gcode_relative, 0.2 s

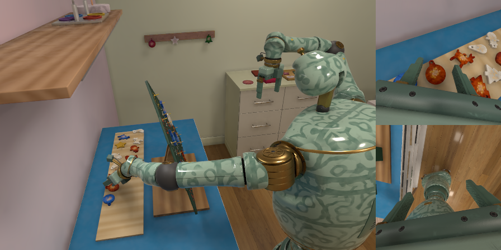R 398 -153 400, 1 2 -100, -4 -100 -2, 110. L 729 501 66, 72 26 -64, 34 -94 0, 62. Base. Camera -237 787 862, 69 -53 -49, -63 -78 -4

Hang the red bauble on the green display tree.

T2 G91 G1 X0.1 Y-0.5 Z-0.5
